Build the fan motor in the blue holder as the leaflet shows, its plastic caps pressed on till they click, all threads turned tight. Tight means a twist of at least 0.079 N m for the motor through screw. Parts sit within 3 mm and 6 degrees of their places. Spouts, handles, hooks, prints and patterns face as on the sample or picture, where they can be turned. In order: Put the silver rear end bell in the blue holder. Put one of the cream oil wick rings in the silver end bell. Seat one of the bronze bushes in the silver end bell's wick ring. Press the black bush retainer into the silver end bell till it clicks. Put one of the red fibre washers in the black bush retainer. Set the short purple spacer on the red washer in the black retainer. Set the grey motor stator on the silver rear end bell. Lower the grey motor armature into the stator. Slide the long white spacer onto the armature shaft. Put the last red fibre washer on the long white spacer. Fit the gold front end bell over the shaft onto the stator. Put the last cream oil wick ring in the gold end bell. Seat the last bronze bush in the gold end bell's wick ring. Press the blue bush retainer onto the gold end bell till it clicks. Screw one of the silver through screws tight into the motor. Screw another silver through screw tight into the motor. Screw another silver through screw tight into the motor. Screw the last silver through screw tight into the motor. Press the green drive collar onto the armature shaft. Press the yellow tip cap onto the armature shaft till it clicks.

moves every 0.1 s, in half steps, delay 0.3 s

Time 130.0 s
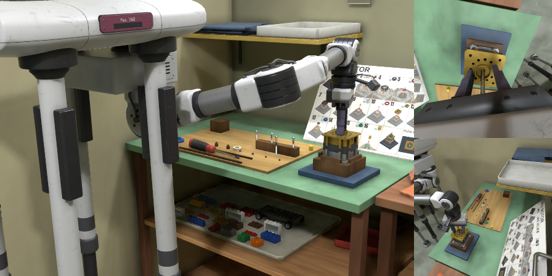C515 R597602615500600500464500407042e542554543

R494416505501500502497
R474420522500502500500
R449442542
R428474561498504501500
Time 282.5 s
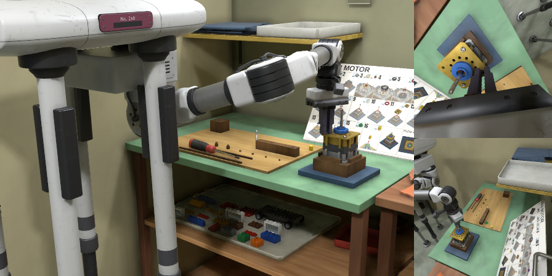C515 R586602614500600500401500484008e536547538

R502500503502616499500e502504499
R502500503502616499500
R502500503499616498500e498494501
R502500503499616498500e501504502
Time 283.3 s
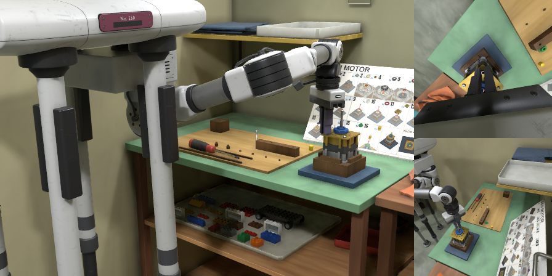C515 R585602615500600500486500599008e536547538

R503500500502616499500e502504499
R503500500500616500500e503504500
R503500500500616500500
R503500500500616500500e494482505
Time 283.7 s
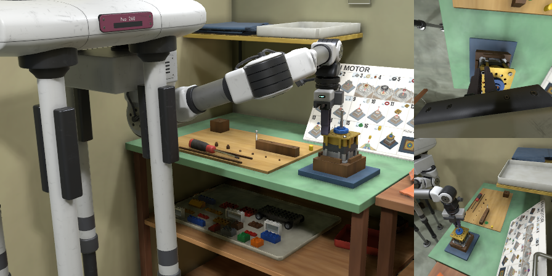C515 R585602615501600500561500580008e536547538

R502498499500616500500e500500500
R502498499500608500510
R500498500500572500504
R500498500499524498500
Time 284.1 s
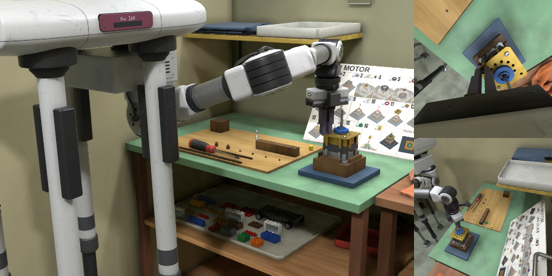C515 R586602615500600500597500522008e536545539

R500498500500462500500
R499498498500414500500e508528494
R499502498500388500500
R500500500500384500500
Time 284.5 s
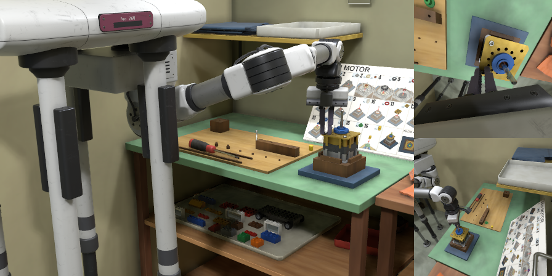C515 R586602615500600500596500472015e535545539

R500500500500384500500
R500500500500384500500
R500502500499384498500
R500500500499384498500
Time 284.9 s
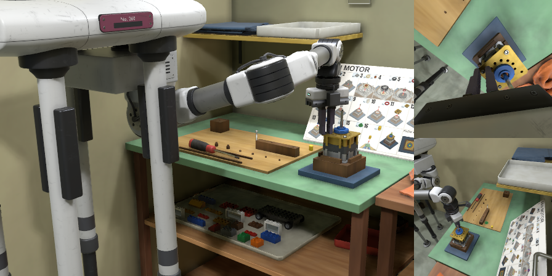C515 R586602615500600500593499538012e537550538

R500500500500386500500
R500500500500386500500
R500500500500384500500
R500500500500384500500e500500500
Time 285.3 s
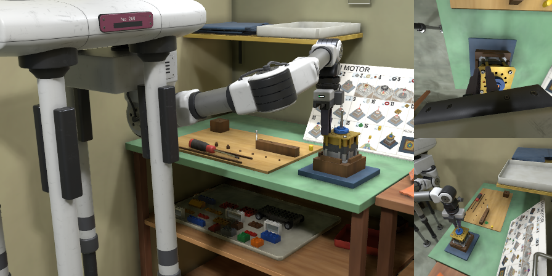C515 R586602615501600500529499596012e539556537

R500500500500384500500
R500500500500384500500
R500500500500384500500e504510502
R500500500500384500500e497488500
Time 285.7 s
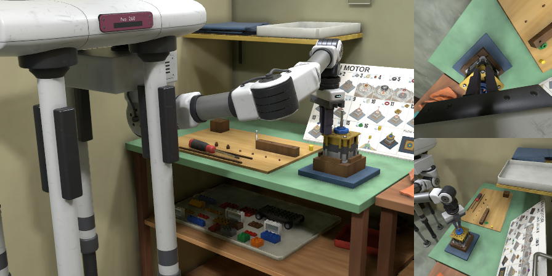C515 R586602615501600501461500592012e539559537

R500500500500384500500
R500500500500384500500
R500500500500384500500e500502500
R500500500500386500500e497484502
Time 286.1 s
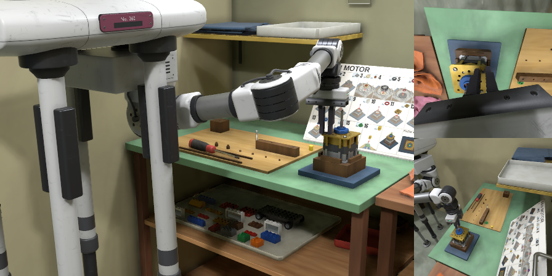C515 R586602615500600501404500527012e539558537

R500500500500386500500
R500500500500384500500
R500502500500384500500e502502503
R500500500500384500500e497490500
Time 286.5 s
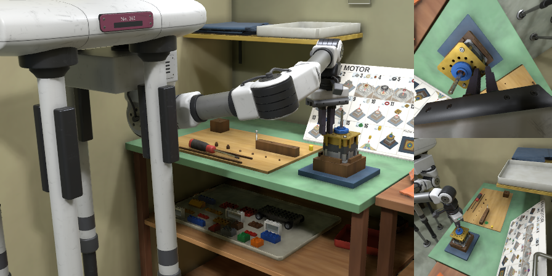C515 R586602615500600501413501451012e539558537

R500498500500384500500
R500500500500384500500
R500500500500384500500e498492501
R500500500500384500500
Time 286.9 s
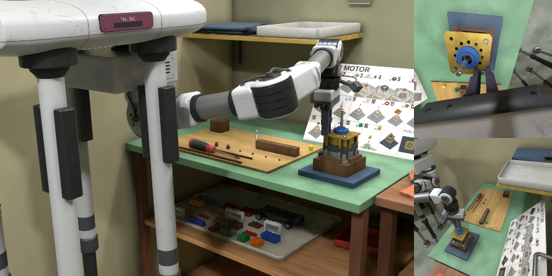C515 R586602615500600500465501406012e539558537

R500498500500384500500e500500500
R500502500500392500500
R500500500500430500500
R500500500500470500500
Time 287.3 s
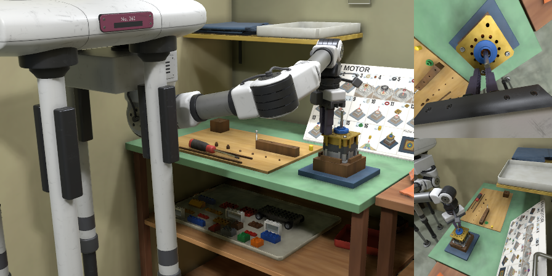C515 R586602615500600500543500410012e539558537

hold
R500502500500500500488
hold
R500500500
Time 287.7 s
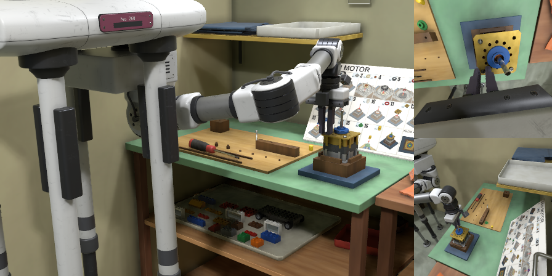C515 R586602615500600501582500443012e540560537

hold
hold
hold
hold
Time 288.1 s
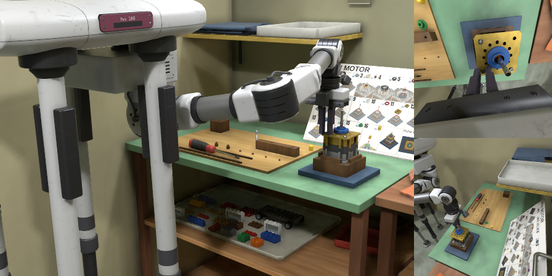C515 R586602615500600501582500442009e540561537

hold
R500500500500544500500
R500500500500588500500
R500500500500614500500
R500500500500614500500
R500500500500616500500
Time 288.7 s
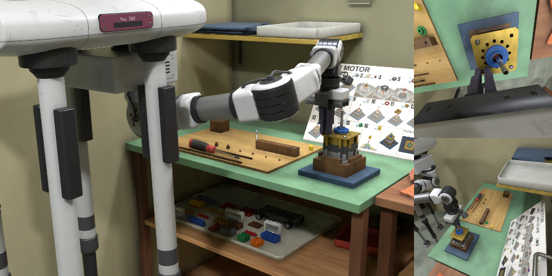C515 R586602615500600501563500422008e540559537

R500500500500616500500
R500500500500616500500e490466503
R500498500500616500500
R500498500500616500500
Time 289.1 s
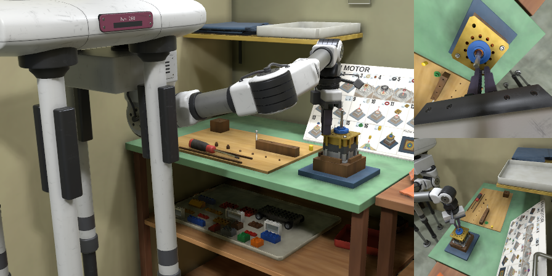C515 R586602615500600501498501400008e539556537

R500498500500616500500
R500498500500616500500e497486502
R500498500500616500500e501500502
R500498500500614500500
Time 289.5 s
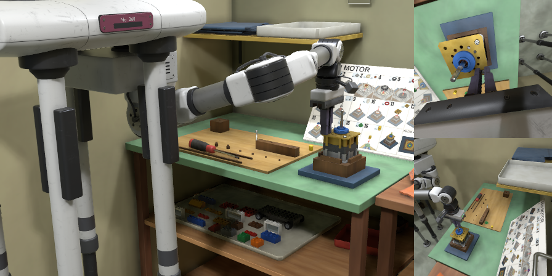C515 R586602614500600501421501439008e536548538

R500498500500614500500e503504500
R500498500500616500500
R501498502500616500500e501498502
R500498500500616500500e503506500
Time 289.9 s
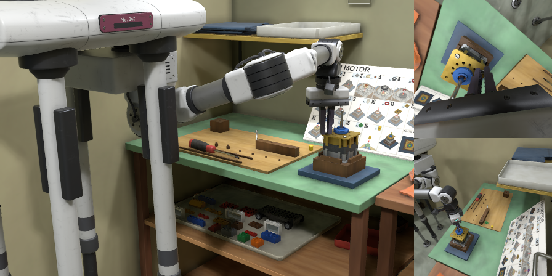C515 R586602614501600501400501503008e536547538

R500498500500616500500
R500498500500616500500e497492502
R500498500500616500500e500500500
R501498502500616500500
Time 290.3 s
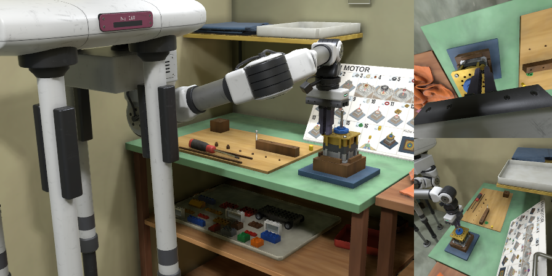C515 R586602614500600500440500580008e536548538

R500498500500616500500e500500500
R500498500500616500500e500502500
R500498500500616500500
R500498500500616500500e502504499
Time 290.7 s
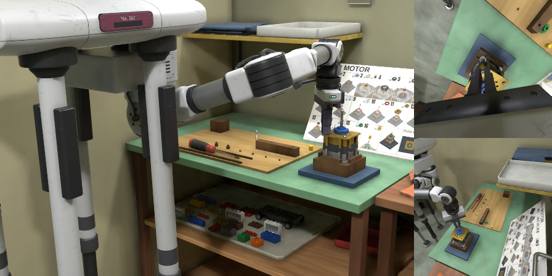C515 R586602614500600500506500600008e536547538

R500498500499616498500e503504500
R500498500500616500500
R500498500500616500500
R500498500500616500500e497492502
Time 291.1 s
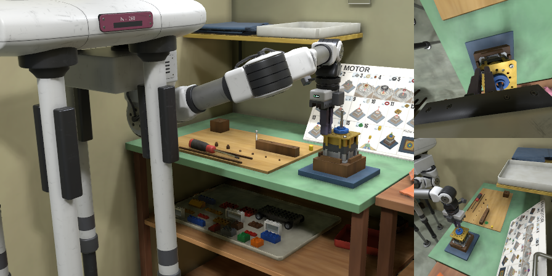C515 R586602615500600500575499566008e536547538

R500498500500608500510e501502502
R500498500500572500504
hold
R500498500500506500500
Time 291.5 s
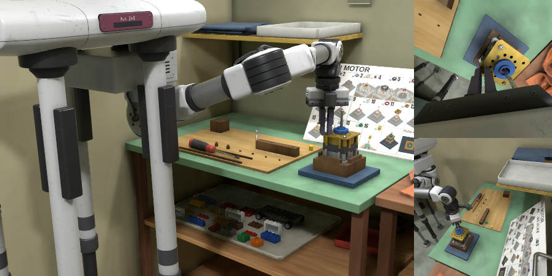C515 R586602615500600501600500493008e535545538

hold
hold
R500502500500492500500
R500502500500456500500
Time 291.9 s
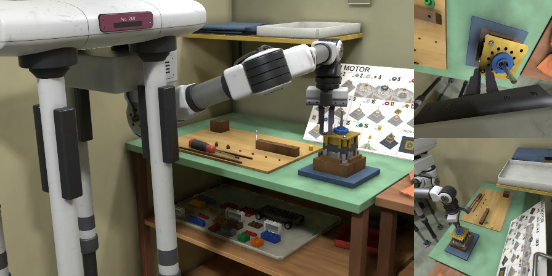C515 R586602615501600501596500471012e535545538

R500500500500414500500
R500500500500390500500
R500500500500386500500
R500500500499384498500
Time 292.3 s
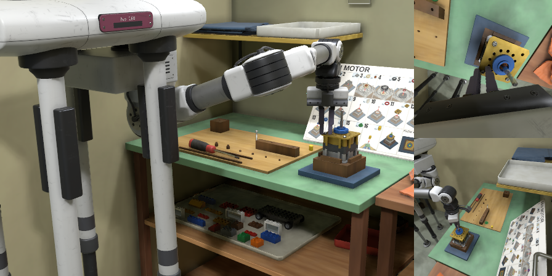C515 R586602615500600501599500489012e535546538

R502500499499384498500e510534497
R500500500500384500500
R500500500500386500500
R500500500500384500500
